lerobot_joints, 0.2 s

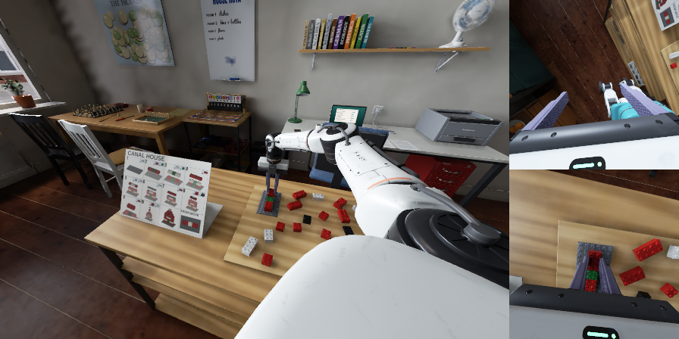R joints 89 61 -118 47 -70 69 46, 481 -607 61, 0 0 -100, -90 -44 0, 24. L joints -14 141 46 94 142 -103 38, 358 257 494, 0 0 -100, 0 -100 0, 128. Torso joints 387. Base. Head -49 33. Camera 128 -67 596, 55 -64 -55, -76 -65 0
{"right_j1.pos": 89.1, "right_j2.pos": 60.7, "right_j3.pos": -117.8, "right_j4.pos": 46.7, "right_j5.pos": -70.1, "right_j6.pos": 69.2, "right_j7.pos": 46.4, "right_grip.pos": 19, "left_j1.pos": -13.8, "left_j2.pos": 140.9, "left_j3.pos": 45.9, "left_j4.pos": 94.0, "left_j5.pos": 142.3, "left_j6.pos": -102.7, "left_j7.pos": 38.1, "left_grip.pos": 100, "t1.pos": 387.0, "forward.pos": 0.0, "left.pos": 0.0, "turn_left.pos": 0.0, "pan.pos": -49.3, "tilt.pos": 33.1}

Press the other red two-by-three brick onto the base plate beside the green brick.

{"right_j1.pos": 88.8, "right_j2.pos": 60.7, "right_j3.pos": -117.9, "right_j4.pos": 47.3, "right_j5.pos": -70.1, "right_j6.pos": 68.7, "right_j7.pos": 47.0, "right_grip.pos": 0, "left_j1.pos": -13.8, "left_j2.pos": 140.9, "left_j3.pos": 45.9, "left_j4.pos": 94.0, "left_j5.pos": 142.3, "left_j6.pos": -102.7, "left_j7.pos": 38.1, "left_grip.pos": 100, "t1.pos": 387.0, "forward.pos": 0.2, "left.pos": 0.0, "turn_left.pos": 0.0, "pan.pos": -49.2, "tilt.pos": 33.1}
